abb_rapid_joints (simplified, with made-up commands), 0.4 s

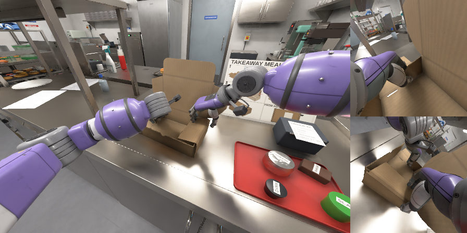R joints 137 32 -108 94 104 -42 -19, 573 -10 980, 20 -5 -98, 28 96 1, 59, tips 15 10 124, 21 85 126, 4 84 126, -12 84 122. L joints 93 38 -63 104 21 -103 110, 621 204 928, 37 -8 -93, -53 -84 -14, 0, tips 16 -43 122, 19 -57 124, 4 -51 122, -12 -52 121. Torso joints 376. Base. Head 13 36. Camera 188 19 1272, 79 18 -58, 22 -98 0
T_ROB_R: MoveAbsJ [137.3,31.7,-107.6,93.6,103.8,-41.9,-19.2], v10, fine, tool0;
T_ROB_R: g_MoveTo 59.5;
T_ROB_R: Set_thumb [14.5,10.0,124.4];
T_ROB_R: Set_index [20.9,85.4,125.7];
T_ROB_R: Set_middle [4.5,83.5,125.7];
T_ROB_R: Set_ring [-12.3,83.8,122.0];
T_ROB_L: MoveAbsJ [92.7,38.2,-62.6,104.4,20.8,-102.6,110.0], v10, fine, tool0;
T_ROB_L: g_MoveTo 0.0;
T_ROB_L: Set_thumb [16.4,-43.4,122.5];
T_ROB_L: Set_index [19.3,-57.0,124.2];
T_ROB_L: Set_middle [3.6,-50.7,122.5];
T_ROB_L: Set_ring [-12.2,-51.9,121.4];
Set_torso [376.2];
Set_base [0.0,0.0,0.0];
Set_head [12.6,35.5];

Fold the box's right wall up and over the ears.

T_ROB_R: MoveAbsJ [135.2,32.4,-108.6,94.5,101.3,-39.9,-18.7], v60, fine, tool0;
T_ROB_R: g_MoveTo 58.8;
T_ROB_R: Set_thumb [14.6,9.7,124.4];
T_ROB_R: Set_index [21.0,83.3,125.8];
T_ROB_R: Set_middle [3.7,83.3,125.4];
T_ROB_L: MoveAbsJ [92.6,38.1,-62.7,104.2,20.9,-102.3,109.9], v10, fine, tool0;
T_ROB_L: Set_thumb [11.5,-75.8,103.0];
T_ROB_L: Set_index [19.9,-33.8,112.3];
T_ROB_L: Set_middle [5.7,-35.0,111.9];
T_ROB_L: Set_ring [-12.2,-52.6,121.4];
Set_base [0.0,-0.1,0.0];
